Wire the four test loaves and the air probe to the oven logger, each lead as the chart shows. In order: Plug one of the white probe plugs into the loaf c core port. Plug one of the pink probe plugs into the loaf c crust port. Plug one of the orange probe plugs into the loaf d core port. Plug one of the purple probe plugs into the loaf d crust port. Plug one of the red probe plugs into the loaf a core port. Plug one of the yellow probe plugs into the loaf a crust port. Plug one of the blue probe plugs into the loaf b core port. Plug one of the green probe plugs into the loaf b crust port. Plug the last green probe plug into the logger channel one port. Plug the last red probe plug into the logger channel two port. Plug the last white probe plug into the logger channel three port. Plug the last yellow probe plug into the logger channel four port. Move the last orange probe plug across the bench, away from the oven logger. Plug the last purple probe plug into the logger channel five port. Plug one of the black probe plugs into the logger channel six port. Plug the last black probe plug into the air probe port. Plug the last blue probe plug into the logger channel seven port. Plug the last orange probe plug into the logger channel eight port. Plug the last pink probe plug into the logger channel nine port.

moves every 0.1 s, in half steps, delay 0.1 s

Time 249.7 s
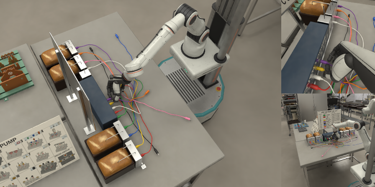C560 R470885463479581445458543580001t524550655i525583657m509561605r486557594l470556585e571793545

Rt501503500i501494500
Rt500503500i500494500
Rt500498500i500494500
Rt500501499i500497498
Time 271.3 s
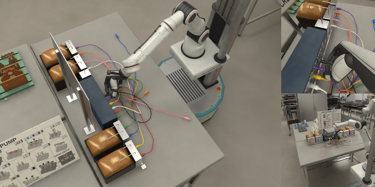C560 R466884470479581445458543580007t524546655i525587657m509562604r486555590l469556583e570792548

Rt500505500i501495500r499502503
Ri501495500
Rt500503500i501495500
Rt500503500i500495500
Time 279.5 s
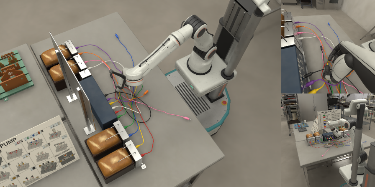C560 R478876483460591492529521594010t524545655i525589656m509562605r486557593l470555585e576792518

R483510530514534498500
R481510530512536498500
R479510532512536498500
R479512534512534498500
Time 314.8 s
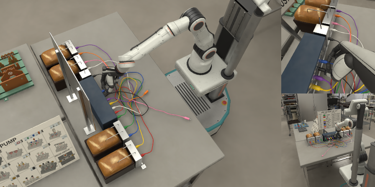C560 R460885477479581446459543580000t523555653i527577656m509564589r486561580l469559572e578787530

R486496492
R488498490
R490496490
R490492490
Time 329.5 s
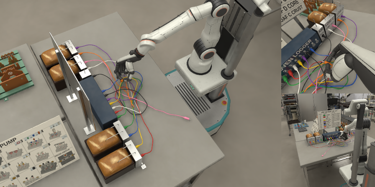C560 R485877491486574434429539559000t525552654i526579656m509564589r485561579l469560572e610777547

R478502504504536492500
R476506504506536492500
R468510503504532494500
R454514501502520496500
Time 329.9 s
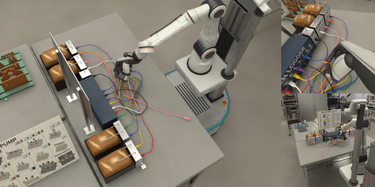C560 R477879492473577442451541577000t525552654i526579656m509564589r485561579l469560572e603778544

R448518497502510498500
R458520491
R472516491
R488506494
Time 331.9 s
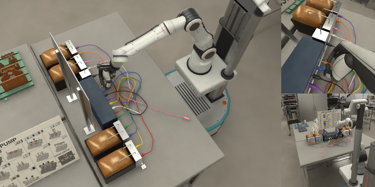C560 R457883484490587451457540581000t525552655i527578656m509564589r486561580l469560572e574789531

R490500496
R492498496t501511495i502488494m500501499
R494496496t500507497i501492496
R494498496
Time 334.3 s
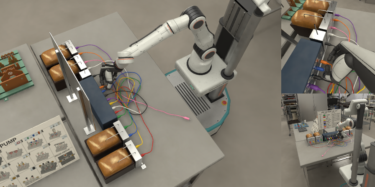C560 R458885484478582447457541581008t524546655i525587657m509562604r486556590l470555583e579786533

Rt500501500r500500503
Rt500503500i500497500r500501503l501500501
Rt500505500i501494500
hold
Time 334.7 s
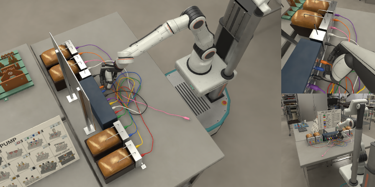C560 R458885484478582447457541581002t525549655i526583657m509562605r486557593l470556584e579786533

Rt500504500i501494500
Rt500498500i500494500
Ri500494500
Rt500501499i500498499
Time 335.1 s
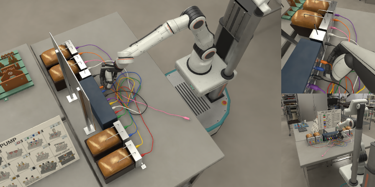C560 R458885484478582447457541581000t524548655i526577658m509562605r486557593l470556584e579786533

Rt501507497i501496496m500500497r500501497l500500497
R500498500t501508497i501495496m500499495r500500496l501500496
R498496498t501505498i501496498m500500495r500500496
R494496496t500504499i500497499m500500495r500500496l501501496
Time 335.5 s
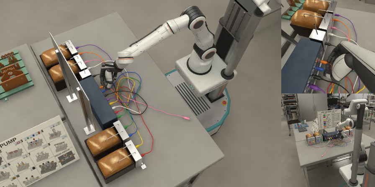C560 R458885484478582447458541581000t524551654i526576656m509561600r486557590l471556581e579786533

R492496496m500500496r499501496l500501497
R490496494m500500498
R488496492m499500500r499501500
R486496490m499500501r500501501l500500501
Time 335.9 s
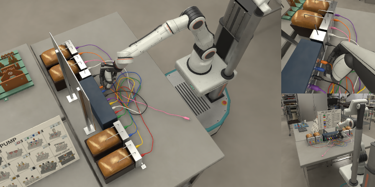C560 R457884484478582447458541581000t522551654i526577656m509562597r486558587l470557578e578786532

R486496488m500500502
R486496490r500500501
R494498494l501500501
R502498498
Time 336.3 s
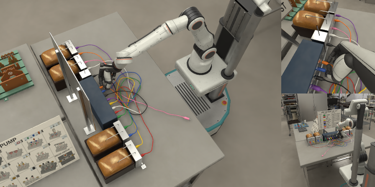C560 R456884484478582447457541581000t519551654i526577656m509561599r486558588l470557579e577787532

R504500502
R506500502
hold
R502498500
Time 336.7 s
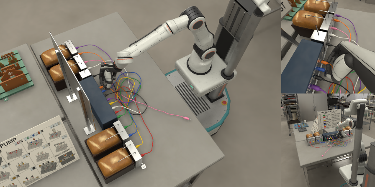C560 R457884484478582447457541581000t522551654i526577656m509561599r486558588l470557580e578786532

hold
hold
R498498496
R494498494t503505498i501495498
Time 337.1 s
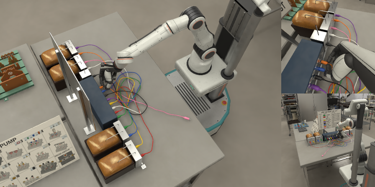C560 R457884484478582447458541581000t522551654i526577656m509561599r486558588l470557580e578786532

R492498492t503504499i501496499
R490498490
R490496490
R488496492
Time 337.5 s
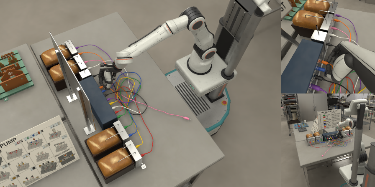C560 R456884483478582447458541581000t520551654i527577656m509562599r486558588l470557580e578787532

R488498494
R488500496
R490504494
R492504492
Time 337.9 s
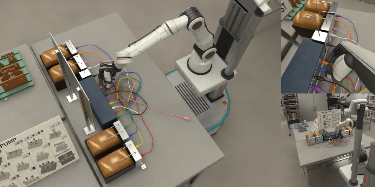C560 R455884483478582447457541581000t518551653i527577656m509562599r486558588l470557580e577787532

R492502490
R494500492
R498500496
R502500500
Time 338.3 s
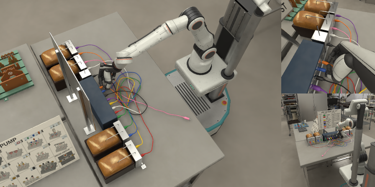C560 R456884483478582447457541581000t519551654i527577657m509562599r486558588l470557580e578787532

R506500502
R506500502
hold
hold
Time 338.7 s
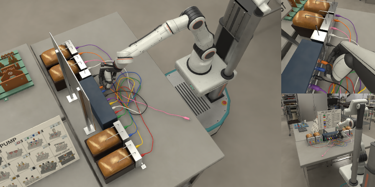C560 R456884484478582447457541581000t522551654i527577657m509562599r486558588l470557580e578786532

R502500500
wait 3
R504498500t502504499i500498499m500500501r500500501l500500501
R506500502t501500499i499503499m499500503r500500503l500499502
R506500502t501495500i498509500m500499504l500500502
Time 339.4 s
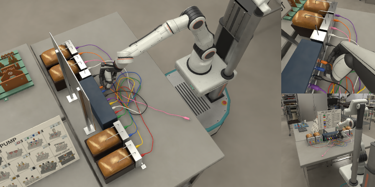C560 R457884484478582447457541581000t524552654i526577656m509561600r486558589l469556581e579786533

Rt500493501i498511500m500500503r500500503l500500502
Rt500494501m500500503r500500503l500500503
Rm499501503
Rr500499502
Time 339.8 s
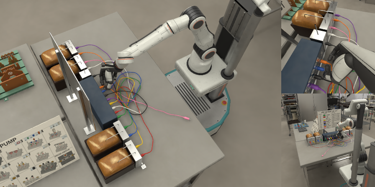C560 R457884484478582447457541581009t524544655i525589656m509562605r486558593l469556584e579786533

Rl501499501
Rt500506499i500497500
Ri500495500
Rt500505500
Ri500495500
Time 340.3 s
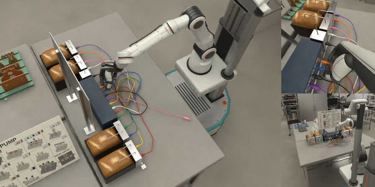C560 R457884484478582447457541581002t524550654i525585657m509562605r486557594l470555585e579786533

Rt500502500i500495500
Rt500502500i501495500
Rt500503500i501494500
Rt500504500i501494500
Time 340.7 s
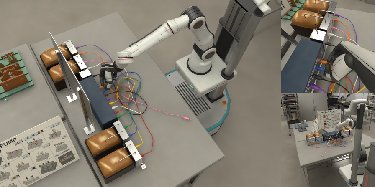C560 R457884484478582447457541581000t524552655i526581657m508562605r486557594l470555585e579786533

Rt500498500i501494500
Rt500502499i500497498
Rt501505498i501495497m500500498r500501497l500501497
R498498500m500500496r500500496
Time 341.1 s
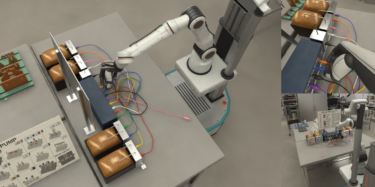C560 R457884484478582447457541581000t524552655i526577657m508562605r486557594l470555585e579786533

R496498498t501505498i501495498m500500495r500500496l501500496
R494498496t501506497i500495497m500500496r500500496l501501496
R492496496i500494497m500500496
R490496494t502507497r500501497l500501498
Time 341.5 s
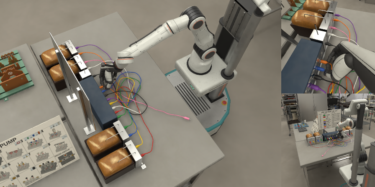C560 R457884484478582447458541581000t523553654i526577657m509562599r486557588l470557579e578786532

R488496492i501493497m500500498r499502498
R488496488t503508497m500500498r499502498l500500499
R488494486i502492496
R488494490
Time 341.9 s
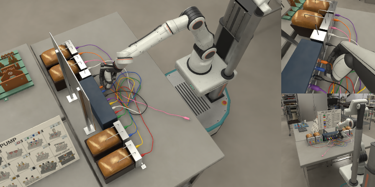C560 R456884483478582447458541581000t523554654i526577657m509562596r486559586l469557578e577787532

R488492494t503509496m500501499r500500498l501500499
R486496494i502490495m500501498l501501498
R486498494
R486500492t503511495i501489495m500500498r500501498
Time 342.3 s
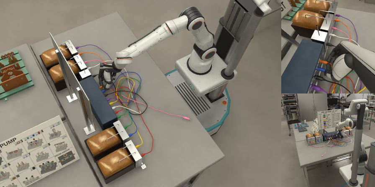C560 R456884484478582447458541581000t522553654i527577656m509563594r486559584l470558576e577787532

R488500490
R490498490t504512495i502489495m500500498l500500499
R492496490i502488494r500501498
R496496494t504513494l500500498
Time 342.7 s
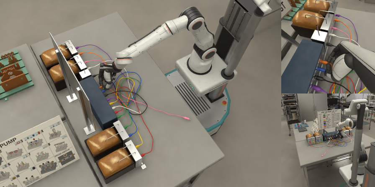C560 R456884483478582447458541581000t522554654i526576656m509563592r486560582l469558575e577787532

R500496498
R502498500t504514493i503487493m500501498r499501499l501501499
R504496502
hold
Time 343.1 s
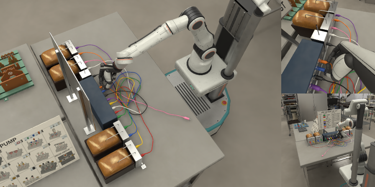C560 R456884484478582447458541581000t525554655i528576656m509564590r485561581l469559574e578786532

Rt502515492i501486492m500500499r500500498l500500499
hold
hold
hold
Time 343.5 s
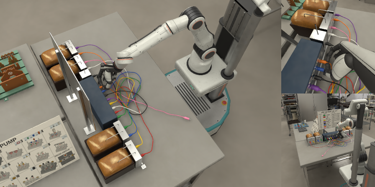C560 R457885484479582448458541581000t526554655i533576657m509564590r486561580l469559572e578786532

hold
R498492498t500513493i496487492m500500501r500500501l500500501
R500494498t499504496i494497496m500499506r500499502l501498503
Rt499494499i495508499m500497511r500498507l501499506
Rt500491501i498513501m500499508r500497512l501498507
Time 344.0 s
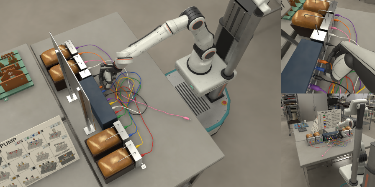C560 R457884483478582447458541581000t524554654i526577656m509563593r486560582l469558575e578786532

Rt500490502i498512501m500500504
Rt500495501i499505501m500500503r500499506
Rt500499500m500500503l501500502
Rm500500503l501500502
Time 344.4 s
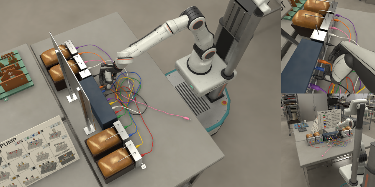C560 R457884484478582447457541581010t524544655i525589657m509561602r486557593l469556581e578786532

R502494502m500500503l500500502
R506480512m500500503l500500502
R512466520
R534462515500496500500l501499501
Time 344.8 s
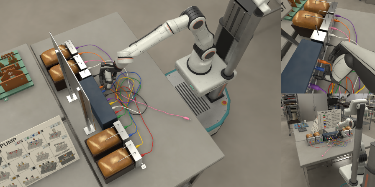C560 R458881486478582447457541581009t524545655i525589657m509561605r486557594l469556584e581785534

R558466503500490502500l501499501
R574478489500480506500
R582492480500470506500
R576502476500466506500
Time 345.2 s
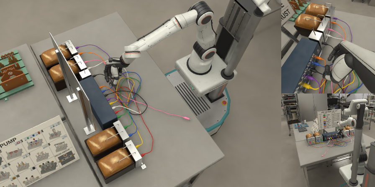C560 R471876484482582445447539575009t524545655i525589657m509561605r486557594l470555584e595780539

R568504477498466506500
R562504479498466506500
R558502481498466508500
R556502481500464508500
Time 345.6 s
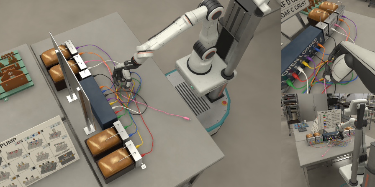C560 R487877478493581441425535557009t524545655i525589657m509561605r486557594l470555584e605778544

R552502481500464506500
R550502481498464506500
R548502483498464506500
R548500483498466506500
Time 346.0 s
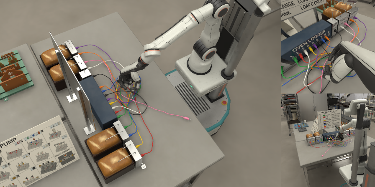C560 R498878474503581441412530537009t524545655i525589657m509561605r486557594l470555584e612777548

R546500483498466508500
R544500483498466508500
R544502483498464506500
R544502481498464506500
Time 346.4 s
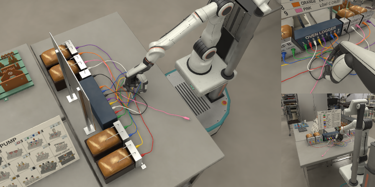C560 R508879471513581443404525514009t524545655i525589657m509561605r486557594l470555584e617777550

R544500481498464508500
R544500481496466508500
R544500481496466506500
R544500481498466506500
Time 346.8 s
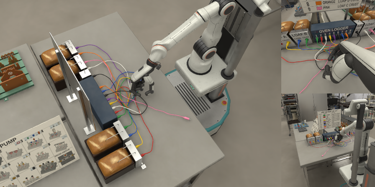C560 R520880466523583449403518484009t524545655i525589657m509561605r486557594l470555584e619778551

R544500481498466506500
R546500481498464506500
R546500481498464506500
R548500479498464506500
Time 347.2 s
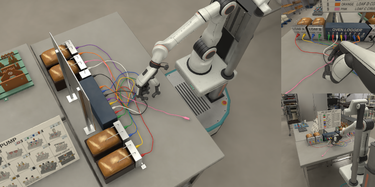C560 R529880463530584455408513462009t524545655i525589657m509561605r486557594l470555584e620778552

R550502479498466506500
R552502479498466506500
R552500479498464506500
R552500477498466506500
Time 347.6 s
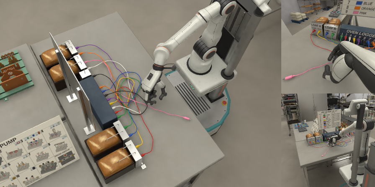C560 R541881459536586464421508439009t524545655i525589657m509561605r486557594l470555584e619778552

R556502475498466506500
R558502475498466506500
R562502475498464506500
R569502471498464506500
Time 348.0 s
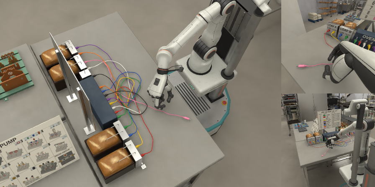C560 R555882453539589475442503418009t524545655i525589657m509561605r486557594l470555584e619778552

R573504471498466506500
R571508473498472504500
R566514475498478502500
R544522483498488500500
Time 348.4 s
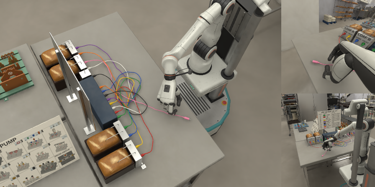C560 R569884448539590483459501409009t524545655i525589657m509561605r486557594l470555584e618778553

R522526492
R510516498
hold
R500498502500500500500
